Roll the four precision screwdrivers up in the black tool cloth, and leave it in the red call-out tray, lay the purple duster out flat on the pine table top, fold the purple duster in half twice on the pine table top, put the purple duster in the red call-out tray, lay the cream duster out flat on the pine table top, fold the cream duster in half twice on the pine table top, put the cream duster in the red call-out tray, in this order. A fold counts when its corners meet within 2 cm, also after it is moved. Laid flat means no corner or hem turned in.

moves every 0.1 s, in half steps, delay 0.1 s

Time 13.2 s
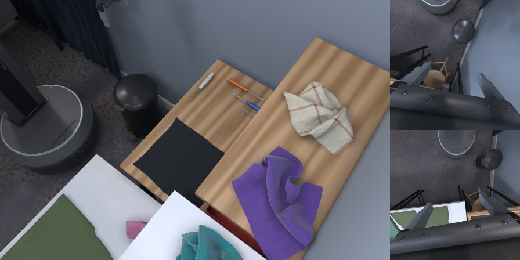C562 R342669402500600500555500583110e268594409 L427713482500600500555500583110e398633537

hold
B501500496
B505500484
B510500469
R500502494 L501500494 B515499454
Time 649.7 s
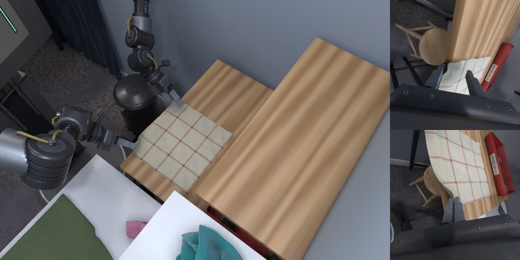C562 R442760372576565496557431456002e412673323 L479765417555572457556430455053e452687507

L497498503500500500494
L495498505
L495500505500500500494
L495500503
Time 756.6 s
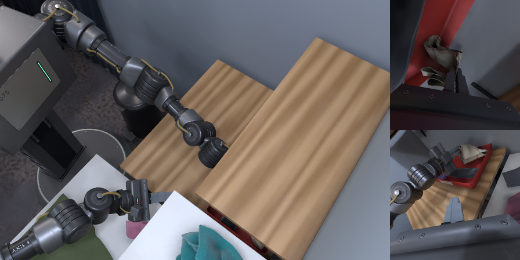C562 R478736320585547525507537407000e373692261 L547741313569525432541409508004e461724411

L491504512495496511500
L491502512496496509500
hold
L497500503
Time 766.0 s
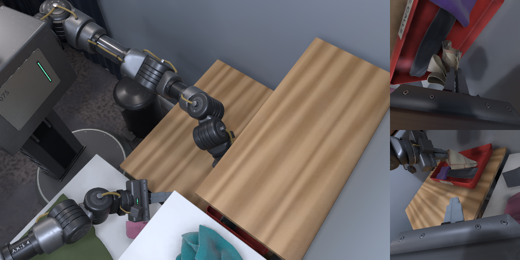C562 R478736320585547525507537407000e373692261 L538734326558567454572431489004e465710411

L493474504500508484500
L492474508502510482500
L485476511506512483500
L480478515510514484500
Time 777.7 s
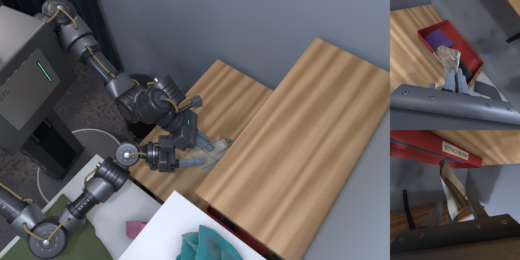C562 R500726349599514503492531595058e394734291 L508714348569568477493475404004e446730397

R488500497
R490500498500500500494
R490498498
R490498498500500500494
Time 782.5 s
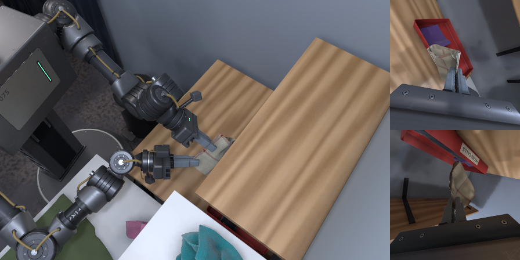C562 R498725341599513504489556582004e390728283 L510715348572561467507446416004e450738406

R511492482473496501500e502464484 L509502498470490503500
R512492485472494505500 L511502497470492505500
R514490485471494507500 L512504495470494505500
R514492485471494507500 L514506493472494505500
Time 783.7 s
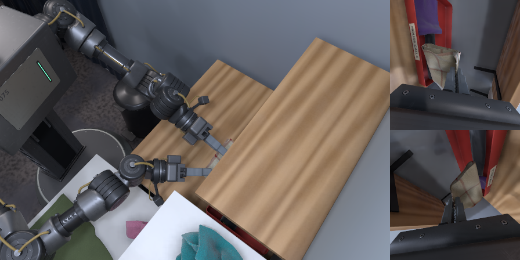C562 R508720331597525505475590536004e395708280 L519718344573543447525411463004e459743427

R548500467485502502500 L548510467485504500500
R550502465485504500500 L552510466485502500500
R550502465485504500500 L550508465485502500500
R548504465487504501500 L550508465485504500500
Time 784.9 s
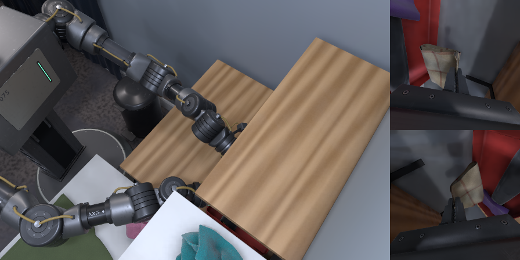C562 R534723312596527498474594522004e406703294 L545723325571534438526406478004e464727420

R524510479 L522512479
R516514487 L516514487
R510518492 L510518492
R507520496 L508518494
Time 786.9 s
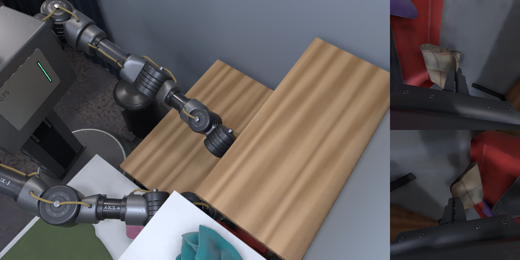C562 R542732305596527498474594522004e412707306 L553732319571534438526406477004e462718410

R502520500497500503500 L500520500501500502500
R502520499497500503500 L500518500501502502500
R500518500497498505500 L498518500501502502500
R498518501499498506500 L498516501503502503500
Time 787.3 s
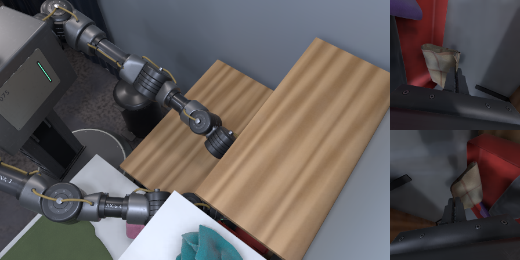C562 R542735305596529498472594521004e413708308 L553735319570536438527407476004e462717409

R495516503498498508500 L495518503505502505500
R492516506499498512500 L492514506506502508500
R490512508499496514500 L487514509506502508500
R487514511498496516500 L487514511508504508500
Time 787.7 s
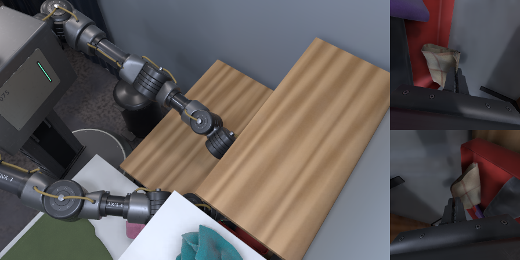C562 R541739306594534499467592519004e413707310 L552739319568540438530409473004e462717409

R487514511498496516500 L487514511508504508500
R487514511498496516500 L489512512508504510500
R485516511498496516500 L486516513508502510500
R483518512498496518500 L484516513508500510500
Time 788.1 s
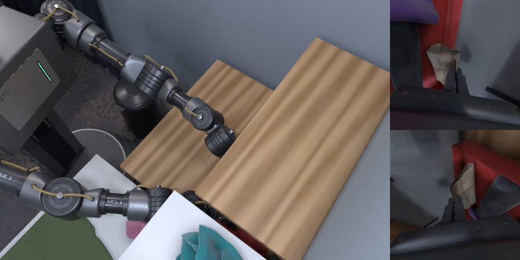C562 R539742308590544501456588517004e414704310 L550742321563548439534412467004e463718412

R482518514499494518500 L481520512510500511500
R482518514499494518500 L480520514510500509500
R482520514499494518500 L482520514510500509500
R482518514499496518500 L484518515508500508500
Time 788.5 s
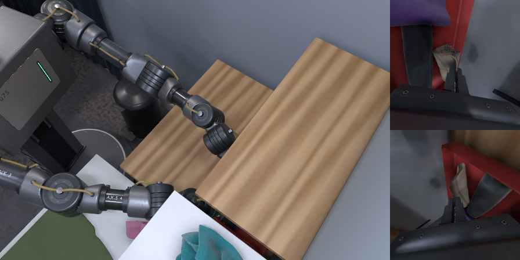C562 R535746311583556504444582514004e416701313 L546746324560556443541417461004e463721414

R487510509499498512500 L489510510504500507500
hold
hold
hold
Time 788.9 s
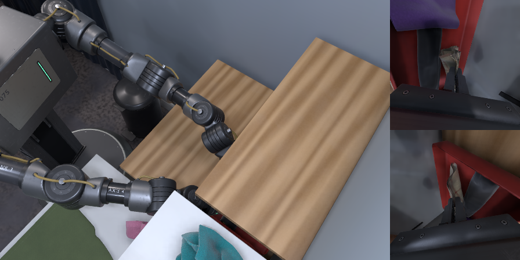C562 R533748313579562505438578513004e416699316 L544748326557560445544420458004e464721414

hold
hold
R492506506500498506500 L492504506503500503500
R485512511499496512500 L487510511507500504500
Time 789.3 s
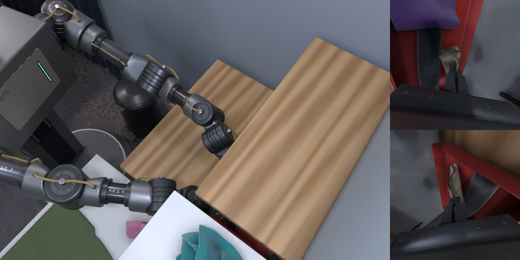C562 R533749313578563505437577513004e417699317 L543748326557561445544421458004e464721414

R482514514498494516500e512486542 L484514515507500506500
R482512514498494516500 L484514515506500508500
R484510515499494514500 L484514513506500508500
R484512513499496514500 L484512513507500506500
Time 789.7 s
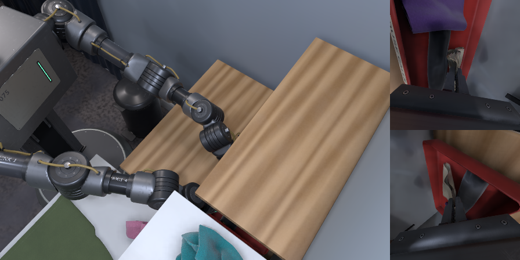C562 R529751316571570508429570509004e419697325 L540751329554566448547425454004e464723416

R483512508499496514500 L485512511507500506500
R485512509499498512500 L487512509505500505500
R487512509499498510500 L488512507503500505500
R487512509499498510500 L489512510503500505500
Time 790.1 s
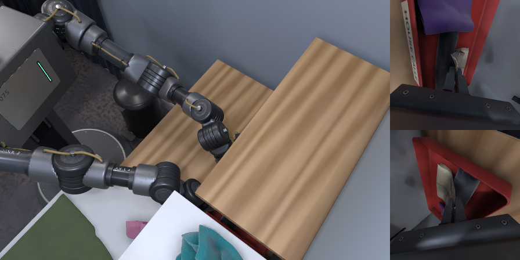C562 R527754318565576509424564508004e419697328 L538754331552570450550428452004e463725417

R489510510498498510500 L489510510503500503500
R490510508498498510500 L490508508503500503500
R493506504 L493506504503500503500
L498502501
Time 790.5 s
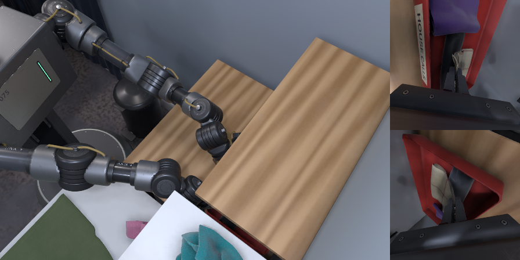C562 R525756319560580508420560506004e420698329 L536756332550572452551430450004e463727417

hold
hold
hold
R498504500500502500500e499492487 L500502502503500503500
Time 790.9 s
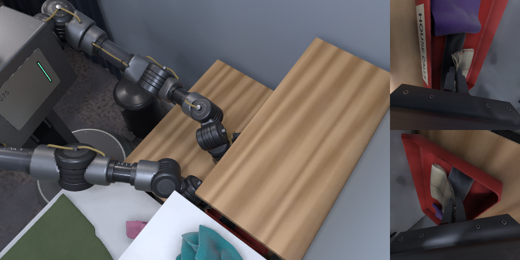C562 R525756319560580509420560506004e420698329 L536756332550572452552431450004e463726417

R498506500e498486477 L500504502506500508500
R496508499500502500500e493488478 L498506500508500508500
R496508499500504498500e495492478 L498506500508500508500
Re500494484 L500504502505500505500
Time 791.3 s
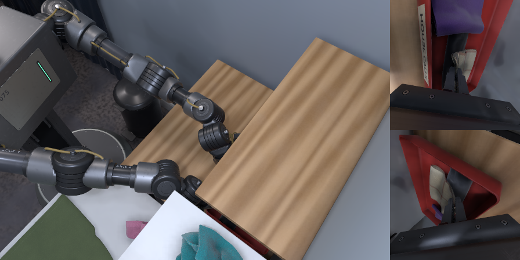C562 R525757319560579508420560507004e419696326 L535757332547576455554435447004e463723415

hold
hold
hold
R498500500500500502512 L500500500500500500512
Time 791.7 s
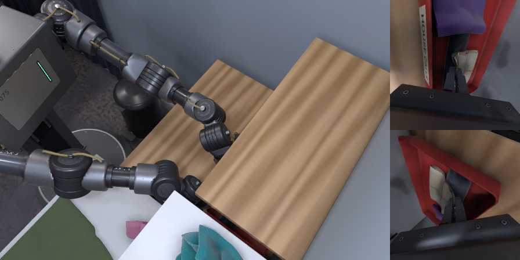C562 R524757319561579507421561508004e419695324 L536757332545577456556437446004e463720414

hold
hold
hold
L498498500
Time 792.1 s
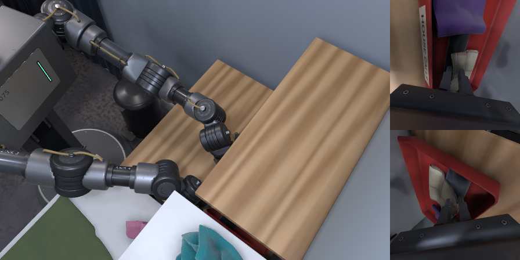C562 R524757319561579507420560508016e419695325 L536757332545577456556437446016e463720414

hold
hold
hold
R498498501 L498498501
R496494501500498498500 L495496505
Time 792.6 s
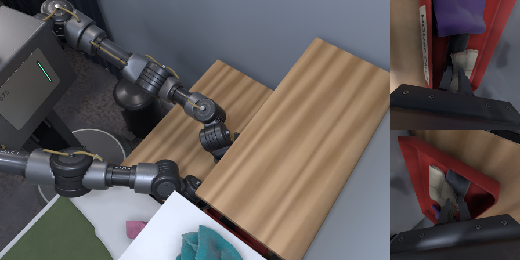C562 R524757319561579507420560508016e419695325 L535757332545577456556437446016e463721414

R493492502 L494494507
R491492502 L492494506502500500500
R491490502 L492492506
R489490501 L492490508
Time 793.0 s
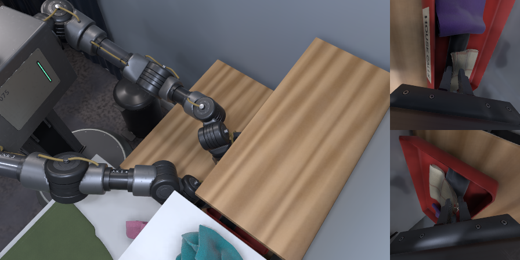C562 R523756319561579508421561507016e417691318 L534756333545578456556437446016e463722415

R487490501 L492490508
R487488501 L492490508
R489486501 L492488508
R487488503 L490488508
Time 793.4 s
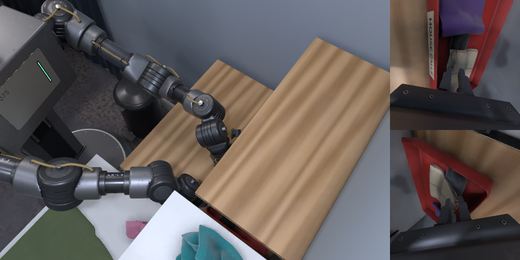C562 R521754320561579508421561508016e416688313 L532754335545578457556437446016e464724416

R485486502 L487484509e496514501
R484482500 L487482511
R482478498 L486480513
R482478499 L486480513
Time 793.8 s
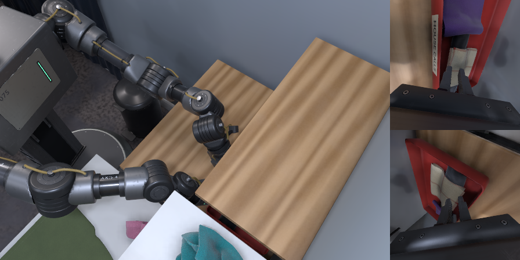C562 R518751320561579508421561508016e413684308 L530751337545578456556437446016e463726417

R487486501 L492488508
R494494500 L497494503
hold
L500500500
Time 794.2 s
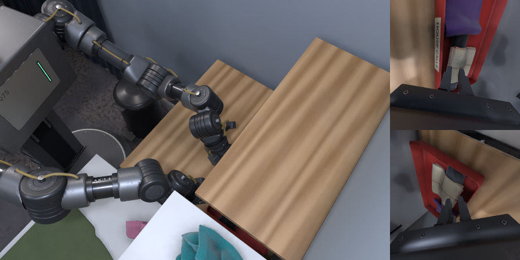C562 R516748320561579508421561508016e412682306 L529748339545578456556437446016e463727417

hold
hold
hold
R500502500
hold
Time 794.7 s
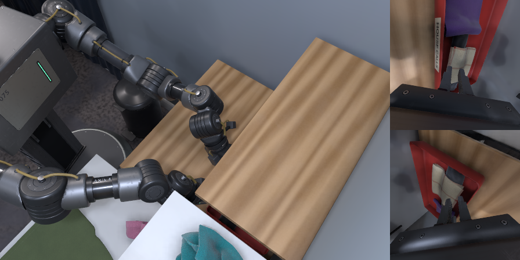C562 R516748320561579508421561508016e412682306 L529749339545578456556437446016e463727417

hold
hold
R485490502499502496517 L496490516497504497517
R470480503498504491534 L494480532491508494534
R462472503499504489500 L494474542490510491500
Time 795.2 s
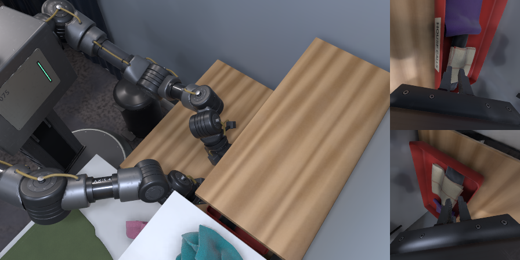C562 R514748320563578507422562508022e409680301 L528748341545577455554436446026e463730419

R464474505499504489531 L495476538490510491527
R469480507498504491500 L499482537491510494500
R473486508496504491512e483482477 L504490534493510494510
R478488507496504491500 L506492533493510494500
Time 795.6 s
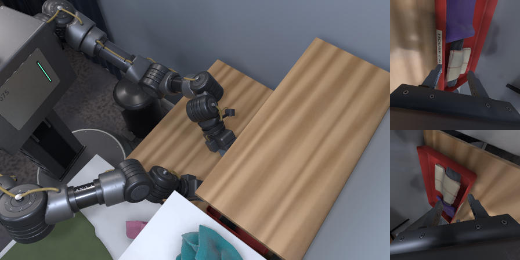C562 R507743321568574504426567509060e405677294 L527743347546571447547430447060e463734423

R478490507499506489510 L506496533493510494510
R479490509499506489500 L504496532491510494500
R478490507498504491510 L507496531491510494510
R478490507498504491500 L507496531493510496500
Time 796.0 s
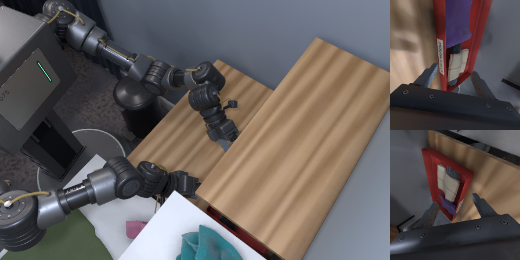C562 R502741322573568500433573511087e401675289 L529742355545565439539424448087e463739431

R480490507498504491500 L507494529493508496500
R486494505 L503496519495506497500
R496498501499500498500
R500500500
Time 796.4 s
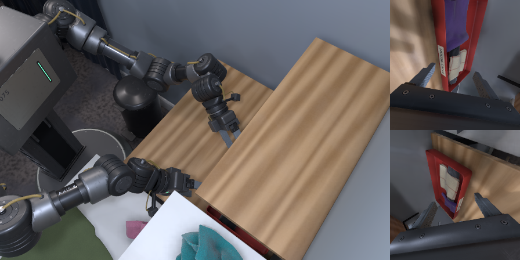C562 R499739323577564497436576511090e400674288 L530741360544561434535421449090e464740434

hold
hold
R486488507500500498504 L493486513499500498504
R474478512500500498508 L486476523497500497508e507498522
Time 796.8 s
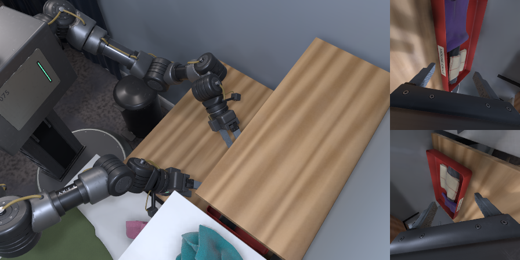C562 R499739323577564497437577511090e399674287 L530741360544561434535421449090e464740435

R467474514499500496500 L482468531495498497500e513494538
R467474514499500496507 L480468530495500497504e520488552
R467474514 L481470528495500497500e524484562
R469474515500500498504 L481470528497500497504e523480564
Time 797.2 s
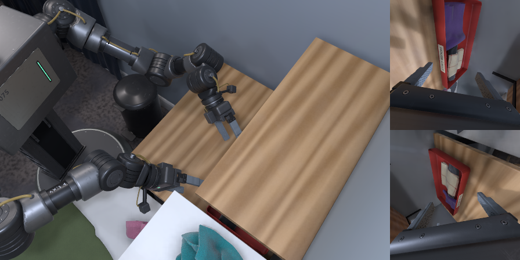C562 R493735326578562497439578511102e397671285 L526736365546558433533419452102e466739441

R469474515501502496500 L481470528497500497500e520480561
R467474514499502496504 L480470530495502497504e514480557
R467474514499500496500 L481470528495502497500e511482552
R470476513 L483472527e510484544
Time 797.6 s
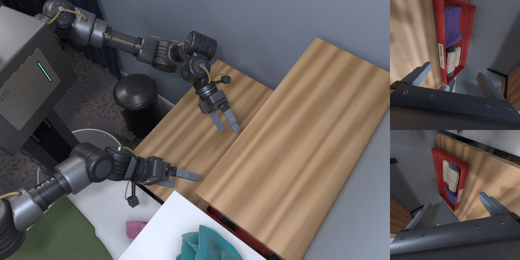C562 R487729329580560497441580511110e395666285 L523730371547555431531417454110e470736454

R482484508500500498500 L489482518498500500500e507488529
Le503494513
hold
hold
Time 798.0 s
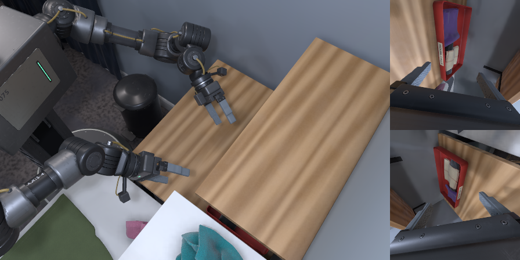C562 R483726331581559497442581511110e393664284 L520726374548553430530415456110e471733460

hold
L498500500
hold
hold
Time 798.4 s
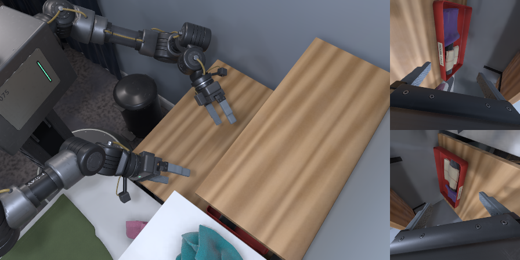C562 R483726331581559497442581511110e393664284 L520726374548553430530415456110e471733460

hold
hold
hold
hold
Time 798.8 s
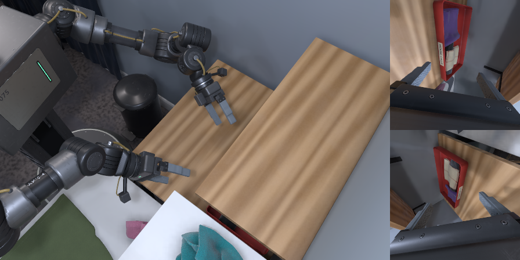C562 R483726331581559497442581511110e393664284 L520726374548553430530415456110e471733460

hold
hold
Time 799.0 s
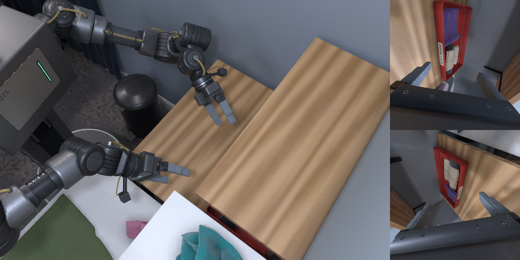C562 R483726331581559497442581511110e393664284 L520726374548553430530415456110e471733460

hold
hold
hold
hold
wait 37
done
